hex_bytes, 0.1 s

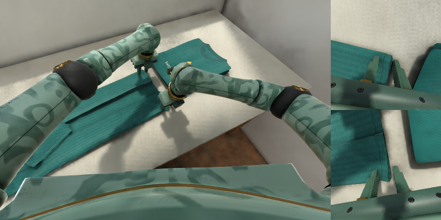R 6 492 284, -26 96 13, 84 15 53, 31. L -115 493 484, -25 95 16, 84 14 52, 30. Base. Camera 1310, 0 89 47, 100 0 0

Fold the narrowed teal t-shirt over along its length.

7FE7F28018247FE809C668017F180382B7FF80DC6A800800800
